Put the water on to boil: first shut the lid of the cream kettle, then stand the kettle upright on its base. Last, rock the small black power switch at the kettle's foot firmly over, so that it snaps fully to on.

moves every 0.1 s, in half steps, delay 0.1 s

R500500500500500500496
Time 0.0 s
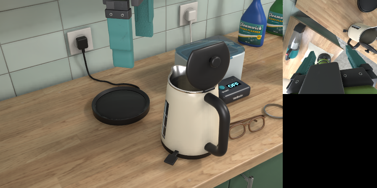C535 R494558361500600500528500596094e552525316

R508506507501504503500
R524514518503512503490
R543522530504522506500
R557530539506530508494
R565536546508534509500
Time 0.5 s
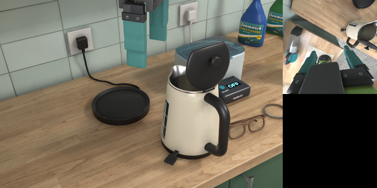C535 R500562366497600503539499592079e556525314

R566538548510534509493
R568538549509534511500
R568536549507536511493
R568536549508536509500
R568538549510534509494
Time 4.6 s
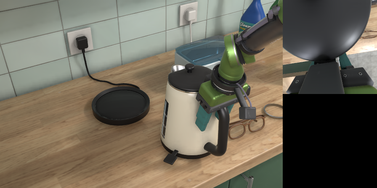C535 R534628400487596524588500548040e555527325

R499500502500500500467
hold
hold
hold
R499494502
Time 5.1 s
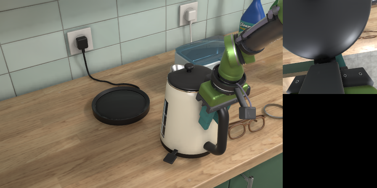C535 R534628400487596524588500548029e555527325

R499490502
R499484502
R500480500
R499474502
R499470504
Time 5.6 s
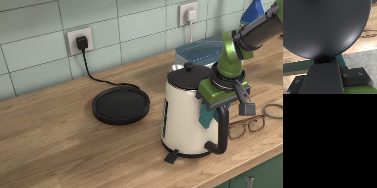C535 R534626400488597521588500548029e555527325

R498466506
R499456502
R499456502
R499462502
R499472502
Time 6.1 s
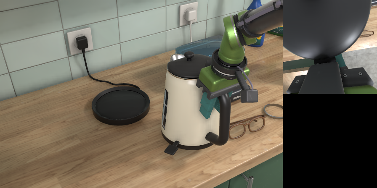C535 R534619400488597521588500548029e557526322

R499476502
hold
hold
hold
R491490510509500505500
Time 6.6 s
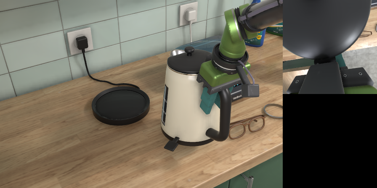C535 R534616400488597521588500548029e558525320

R480488517
R469486524509498505500
R463486530
R454484540
R445484548507498504500
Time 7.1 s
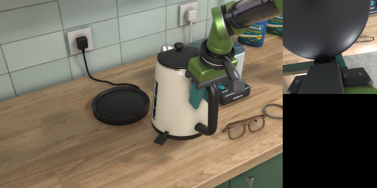C535 R527616406487597523587500549029e554527324

R434486555
R429486557
R429486559510498503500
R430486562
R431488560
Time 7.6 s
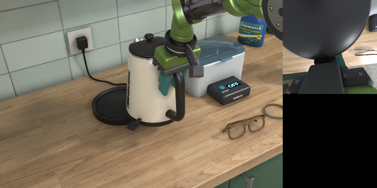C535 R509615420487596523586500550029e543533336

R431490558507498504500
R436494555
R441496553
R452496546
R459494537509498505500
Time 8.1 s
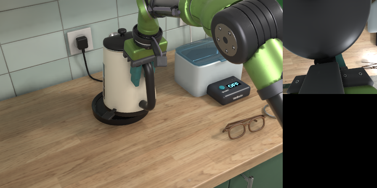C535 R492617433487597522586500551029e532546350

R469494530
R478492524
R487490515
hold
hold
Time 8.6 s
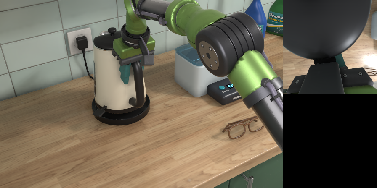C535 R486619438486596523586500552029e528555356

hold
hold
hold
R498488506
R498486508
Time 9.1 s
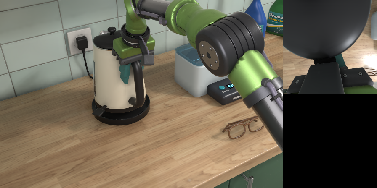C535 R486618439486596523586500552029e528555355

hold
hold
R497498501
R497506501507500504500
R499510502
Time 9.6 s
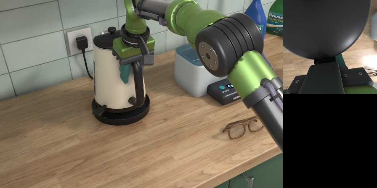C535 R486619439486596524586500552029e528555356

R499508502
R499508502
R497512501500500500522
R499504504
hold
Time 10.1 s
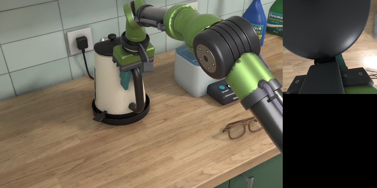C535 R485624439486596523586500552029e527557357

hold
R500498500
hold
hold
hold
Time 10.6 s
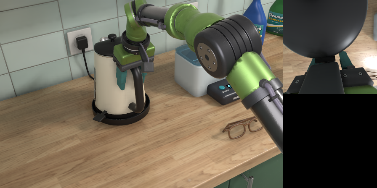C535 R486623439485596524586500552051e527556356

hold
R500502500
hold
R503500499
R509488484
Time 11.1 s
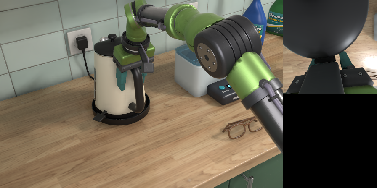C535 R486623439485596524586500551051e527556356

R519478466
R533482443
R543494425500500500494
R538502413502504501500
R522508412506508502478
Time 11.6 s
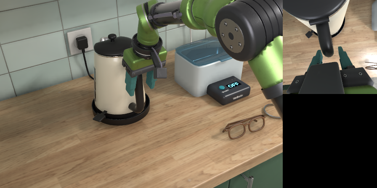C535 R493620426485596525586500551051e532544346

R485518430513516504500
R449526450518522508462
R427530466520524509500
R422532481520524509485
R425532510515520507500
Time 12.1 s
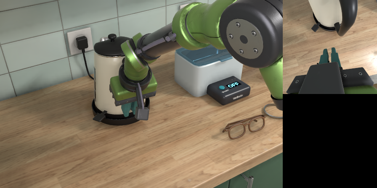C535 R483626411485590541593499536006e530536330

R433530538509512505500
R444526558
R452524566502502501495
R456522572
R457522568
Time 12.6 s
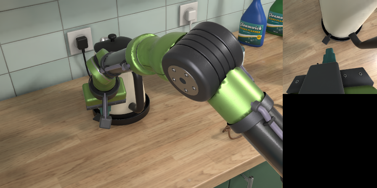C535 R467634423487587548596499528000e515550335

R468528555
R478534537
R489532520
R498528508
R499526502
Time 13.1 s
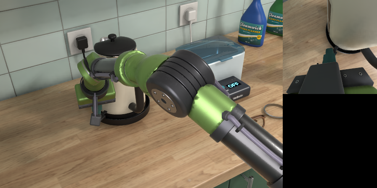C535 R460642433487587548596500528000e510564346

R500522500
R500514500
hold
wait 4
R503502499
R503502497
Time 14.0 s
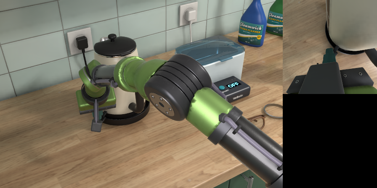C535 R460646433486587548596500528000e509566346

hold
hold
R504476493
R509450484500500500533
R519432468
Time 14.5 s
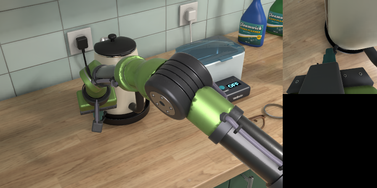C535 R461644432486587548596500528000e509565345

R528426452500500500540
R535424442500500500540
R538430441498500499540
R531446449498500499540
R522462463500500500540
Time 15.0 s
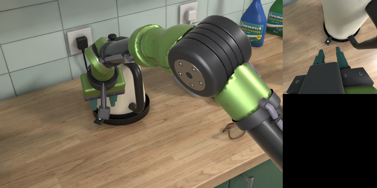C535 R469625420486586548596500528045e518546332

R512480483501502498535
R504494495
R500500500498500499500
hold
R500500500
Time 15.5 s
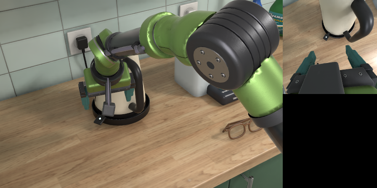C535 R472620415486587548596500528094e521541328

hold
hold
hold
hold
hold
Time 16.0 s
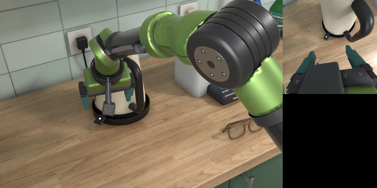C535 R472620415486587548596500528094e521541328

hold
hold
hold
hold
hold
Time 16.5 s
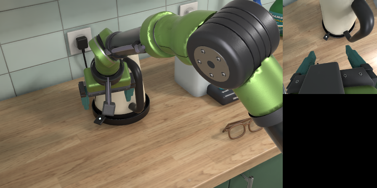C535 R472620415486587548596500528094e521541328

done
